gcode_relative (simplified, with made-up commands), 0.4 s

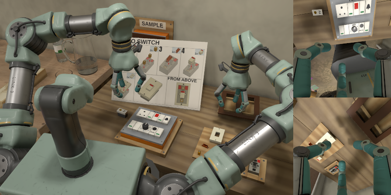R 500 -370 129, -1 0 -100, 12 -99 0, 55, tips 0 -35 146, 31 18 147, -31 18 146. L 384 -2 236, 0 0 -100, 18 -98 0, 56, tips 0 36 147, 31 -18 147, -31 -18 147. Base. Camera -273 -247 707, 78 21 -59, 23 -97 -4

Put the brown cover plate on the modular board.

T1 G91 G1 X47.8 Y-30.5 Z-38.3 A0.0 B0.0 C-28.6 S55.9
T2 G91 G1 X-3.2 Y69.2 Z15.3 A0.0 B0.0 C3.1 S55.6
